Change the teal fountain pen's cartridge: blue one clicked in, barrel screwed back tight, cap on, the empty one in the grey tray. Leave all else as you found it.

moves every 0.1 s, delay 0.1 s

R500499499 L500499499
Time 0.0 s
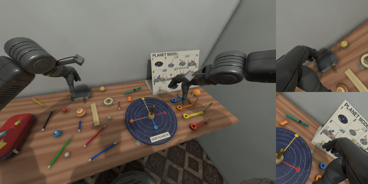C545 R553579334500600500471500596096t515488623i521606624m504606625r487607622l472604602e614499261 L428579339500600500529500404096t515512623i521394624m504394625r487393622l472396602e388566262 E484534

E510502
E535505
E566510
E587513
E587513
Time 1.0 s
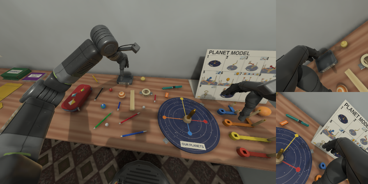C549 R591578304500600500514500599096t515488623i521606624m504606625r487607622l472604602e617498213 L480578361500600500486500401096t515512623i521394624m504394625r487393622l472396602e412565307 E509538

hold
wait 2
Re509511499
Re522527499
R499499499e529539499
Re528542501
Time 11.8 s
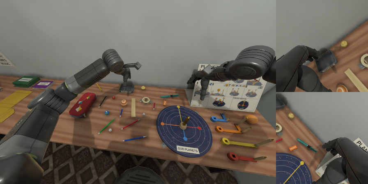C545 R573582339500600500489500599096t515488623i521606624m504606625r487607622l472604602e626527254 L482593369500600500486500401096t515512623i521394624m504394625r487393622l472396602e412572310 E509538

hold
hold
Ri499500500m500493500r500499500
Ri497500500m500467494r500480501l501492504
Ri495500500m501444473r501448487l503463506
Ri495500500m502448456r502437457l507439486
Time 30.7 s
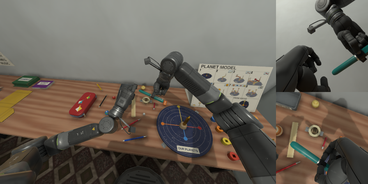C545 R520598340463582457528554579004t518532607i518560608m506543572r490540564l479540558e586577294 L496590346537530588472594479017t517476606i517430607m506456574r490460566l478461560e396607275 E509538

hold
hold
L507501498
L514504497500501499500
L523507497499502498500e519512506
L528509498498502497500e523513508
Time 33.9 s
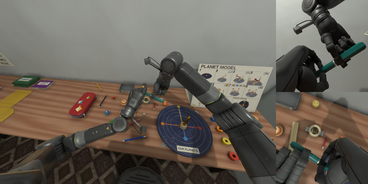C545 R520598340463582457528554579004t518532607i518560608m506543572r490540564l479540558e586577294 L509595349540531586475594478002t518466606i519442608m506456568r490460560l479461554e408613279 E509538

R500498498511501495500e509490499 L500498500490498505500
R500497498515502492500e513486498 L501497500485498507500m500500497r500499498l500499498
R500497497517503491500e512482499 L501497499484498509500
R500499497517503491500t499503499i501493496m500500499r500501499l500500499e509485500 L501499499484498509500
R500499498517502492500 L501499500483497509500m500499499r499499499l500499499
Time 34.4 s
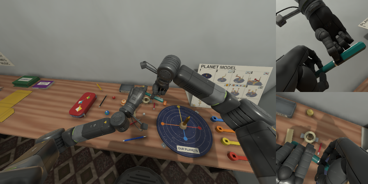C545 R520598340472593477536533588004t518533606i518560609m506543572r490540564l479540558e590572294 L509596349534551579466585459002t518466606i519442608m506456564r491459557l479460552e408609285 E509538

R500499498516502491500t499504499i501492496m500500498r500501498 L501499500483497509500
R500498497516503491500t500505498i502492496 L501498500483497509500
R499498497513502493500t500507497i502491495l500500499 L500498499486498507500m500499499r500499499l500499500
R499499498507501497500
Rt500508496i502490494m500500499 L500499499498500501500
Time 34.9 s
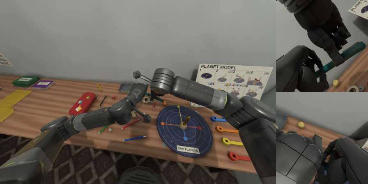C545 R520598340485599503541504591004t518533606i519560608m506543570r490541562l478540556e591569294 L509596348522574563458566437002t518466606i519442608m506455563r490458556l478459551e412601295 E509538

hold
Rt501509496i502488494r500500499l501500499 L501499499
Rt500510495i501488493
Lt502482490i504518487r500499500
Rt501511494i502487492m500500499 Lt501494497i501507496
Lt500501500i500499500r500501500
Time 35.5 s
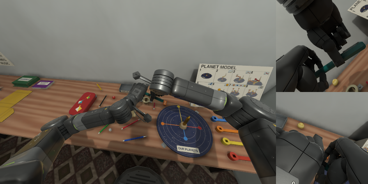C545 R520598340485599503542503591004t517533607i518559608m506543569r490541561l479540555e591569294 L509596348522575563458565437002t518466606i518442608m506455562r490458556l478458551e412600296 E509538

Rt501513494i503486492r500500499l500501499 Lt500502500r500501500
Lt500502500i500498500
Rt501514493i503485491m500501499 Lt500503500i500498500
Lt500506501i499493499m500501502r500500501l500501501
Rt501515492i503484490r499501499 Lt500507500i499493499m500501505r500502503l500500503
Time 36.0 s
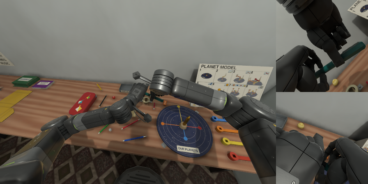C545 R520598340485599503542503591004t518533607i519559608m506544568r490541560l479541554e591569294 L509596348522575563458565437007t517469607i518439609m506455562r490458556l478458551e412600296 E509538

Lt500507500i499495499m500501506r500501506l501502505
Rt502516491i503483489m500500499l500500499 Lt500502499m500500506l500501503
Lt500501500i500497500m500500506r500500503l501502505
Rt502518490i503482488r500500499 L499496497m500500505r500500502
L498492494m500501504r500500502l501501503
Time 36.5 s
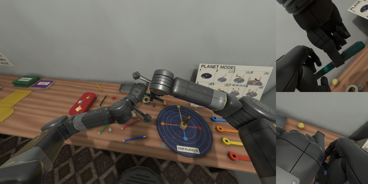C545 R520598340485599503542503591004t518533607i518559608m506544566r490542559l478541553e591569294 L509596348522575563458565437017t517476606i517432608m506456571r490460562l478461557e412600296 E509538

Rt502519489i504481487m500500499 L493488492r500500502l500500502e493491502
L488485493r500500502
Rt502520488i503480486r500501499l500500499 L480484497r500500502
L475485501
Rt502521487i504480485m500500499 L478488503
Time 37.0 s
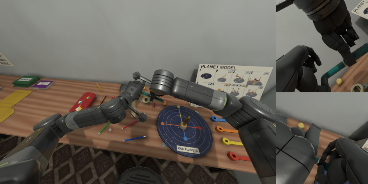C545 R520598341485599503542503591004t518533607i519559608m507544565r490542558l478541553e591569294 L502590346522575563458565437018t517476607i517430608m506457574r490460565l478461560e408596296 E509538

L484491503
Rt503522487i504479484r500500499l501501499 L493495501
hold
Rt503523485i505478483m500500499
hold
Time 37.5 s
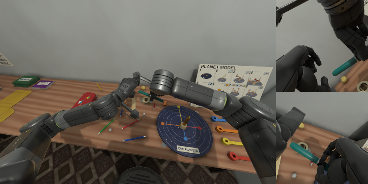C545 R520598341485599503542503591004t518533607i518559608m507544565r490542557l478541552e591569294 L497587347522575563458565437018t517476607i517430608m506457574r490460566l478461560e401593293 E509538

Rt503524484i505477482r500501499
L500499499t500500501i499499502m500500501
Lt500505509i499492511m499499512
Lt502518516i501478517m498485535
Lt499529516i503469514m499463547
Lt498530508i504473505m501442538
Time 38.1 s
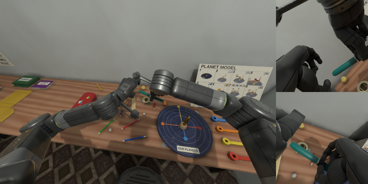C545 R520598341485599503542503591004t518533607i519559608m507544564r490543556l479542551e591569294 L497587347522575563458565437038t519487619i517415623m505452598r490460566l478461560e401593293 E509538

Lt498519501i506487500m502456519
Lt498509498i505496499m501471502
Lm500488499
hold
R501498500500498501500 L500498499500504498500t499493501i500508501m500506500
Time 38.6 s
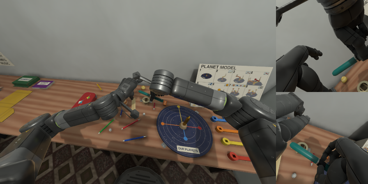C545 R520598341485599503542503591004t518533607i519559608m507544564r490543556l479542551e591569294 L497588347522575563458565437096t515512623i524394624m506395626r490460566l478461560e401593293 E509538

R501498502501494503500 L498497499500510494500t500489501i500512501m500511499
R502499504502491505500 L496497499501515491500t500488501i500512501m500511500
R502499504502491506500 L496497499501517490500t500487500i500511500m500511500
R501498504502491506500 L496497499501517490500t500488500i500511500m500512500
R501498504502490506500 L497496499500517489500t500487500i500511500m500512500
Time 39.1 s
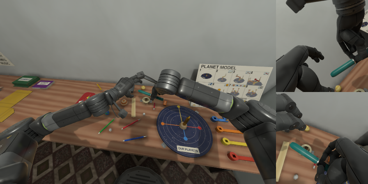C545 R520598342478597503530504595004t518533607i519559608m507544564r490543556l479542551e595571292 L496587347543570556454571447072t515497624i524410626m506409626r490460566l478461560e391589287 E509538

R502499505502490506500 L497497499500518489500t500487500i500511500m500512500
R502499505502490506500 L497496499501518489500t500489500i500511500m500512500
R502499505502491506500e512502491 L497496499501517489500t500490500i500512500m500512500
R501499504501491506500 L498496499501517489500t500492500i500506500m500505500
R502499504501491506500 L498496500500517490500t500498500i500505500m500504500
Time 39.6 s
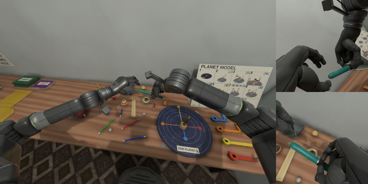C545 R520598345468595501513503599004t518533607i519559608m507544564r490543556l479542551e602573287 L495585347570559540455580461037t515480624i524428626m506428625r490460566l478461560e383583280 E509538

R502499504502490506500 L498497500500518490500t500497500
R502499505502490506500 L498497500501518490500t500494499i500506499m500505499r500500499l500500499
R501498505502491506500 L498497499501518489500t500499500i500501500m500501500r499500500l501500500e508499512
R502498505502491506500 L499497499507517493500t499500500i500499500
R502499504502491506500t503525483m500501499 L500499499518516499500t500502500r500500501
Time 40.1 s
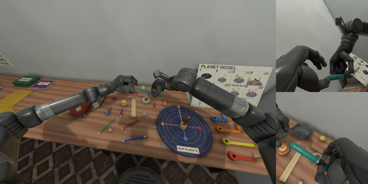C545 R520598348458591497496501600004t518533607i519559608m507544564r490543556l479542551e606575284 L494583346589544516460589477027t515474624i524433625m506432625r490460565l479461559e384576285 E509538

R501499504502490506500 L501498499531517503500
R501499504502491506500 L501498498541519505500
R501498504501493505500 L502499498546522506500
L501499498548523507500
L501499499548522507500
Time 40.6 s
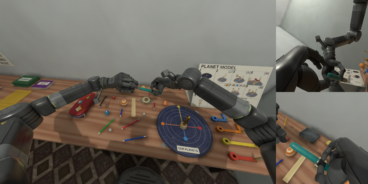C545 R520597350451587493481498598004t518533607i519559608m507545563r490543556l479542551e608578281 L495583346590542513458578546030t515476624i524431626m506431625r490460566l479461560e392575294 E509538

L500498499548522507500
L501498498548523507500e520479519
L501498498548523507500
L501499498548523507500
L500499499548523507500
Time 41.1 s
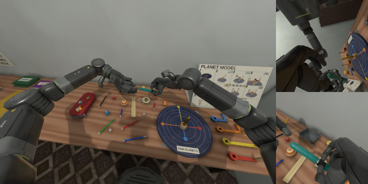C545 R520598350451587492481498598004t518533607i519559608m507545563r490543556l479542551e608578281 L495584346590542513483506598030t515476624i524431626m506431625r490460566l479461560e402567304 E509538

L500498499548522507500
L500498499547522507500
L500499499548522507500
L500499499548522507500e492484496
L500499499548522507500
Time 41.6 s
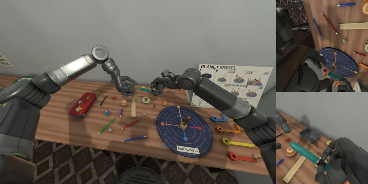C545 R520598350451587492481498598004t518533607i519559608m507545563r490543556l479542551e608578281 L495583346590542513527424560030t515476624i524431626m506431625r490460566l479461560e401557305 E509538

L500499499547522507500
L500499499548523506500
L500498499547522506500
L500499499544520506500
L500499499538517505500
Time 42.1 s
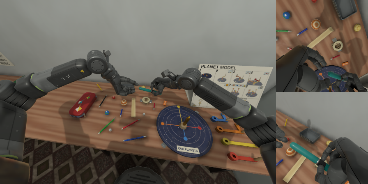C545 R520597350451587492481498598004t518533607i519559608m507545563r490543556l479542551e608578281 L494583346590542512544412480030t515476624i524431626m506431625r490460566l479461560e395555301 E509538

L500499499526512504500e489501491
L500499499513506502500
hold
R501499499
hold
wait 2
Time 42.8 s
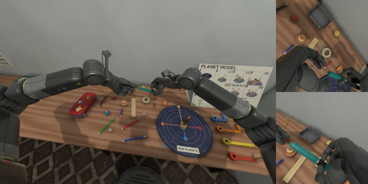C545 R520597350451587492481498598004t518533607i519559608m507545563r490543556l479542551e608578281 L494583346590542512542426448030t515476624i524431626m506431625r490460566l479461560e391555297 E509538

R500499498
hold
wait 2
R500499499 L503501500500500499500
L507505502t500498500i500502500m500502500
L513509503500501498500t500497500r500500499l500500499
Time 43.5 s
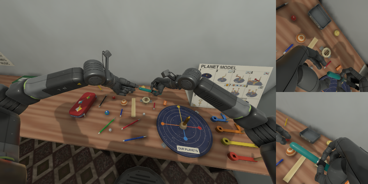C545 R520597350451587492481498598004t518533607i519559608m507545563r490543556l479542551e608578281 L495584346590541512541425448030t515476624i524431626m506431625r490460566l479461560e391556297 E509538

L517510503500501498500t500499500r500500499l499500500
L519509502t500498500i500502500m500502500l500500499
L518507501t500500501i500501500m501500500r500500501l500500501
L515505500r500500501l501500500
L510503500i500499500m500499500
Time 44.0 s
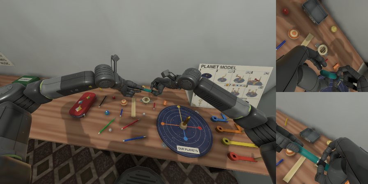C545 R520598350451587492481498598004t518533607i519559608m507545563r490543556l479542551e608578281 L504589348591540511539425447025t515473625i524433626m506433625r490460566l479461560e396559302 E509538

L505501500
hold
hold
Lt500495500i500504500m500503500
Lt500493500i500506500m500505500
Lt500493499i500506500m500505500
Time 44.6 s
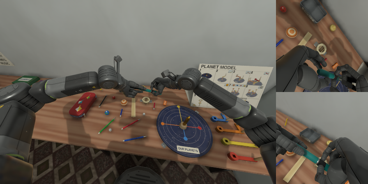C545 R520597350451587492481498598004t518533607i519559608m507545563r490543556l479542551e608578281 L506589348591540511540425447023t515472625i524434626m506434625r490460566l479461560e399559304 E509538

Lt500493499i500506500m500505500
Rt503525482i505477483 Lt500499500i500506500m500505500
Li500506500m500505500
Lt500501500i500506500m500505500
Li500501499m500506499
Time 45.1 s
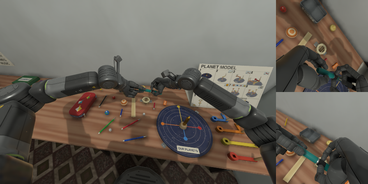C545 R520598350451587492481498598004t518533607i518559608m507545563r490543556l479542551e608578281 L505589348591540511540425447011t515468625i524443626m506441626r490460566l479461560e399559304 E509538

Lm500506499
Lt500493498i499504499m500501499r500500499
Lt501488497i499506499m500501499r500500498l500500498
Li499507499m500502498r500500497l500500497
Lm500504498r500500497
